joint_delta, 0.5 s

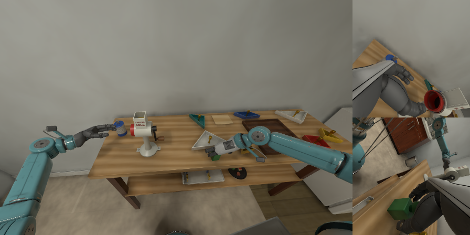R joints 13 69 -30 111 90 -44 -76, 404 -301 51, 38 -3 -92, 7 100 0, 61, tips 15 9 124, 21 85 126, 4 85 125. L joints 38 22 -4 60 96 -74 27, 570 193 169, -17 -99 0, -91 15 38, 62, tips 15 -9 124, 21 -85 126, 4 -85 125. Torso joints 378. Base. Head -14 41. Camera 127 -20 583, 73 -18 -66, -24 -97 0

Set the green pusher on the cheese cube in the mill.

R502493497492497500495486t500510500i500492500m500492500 Lt500500500i500500500m500500500 B500500500
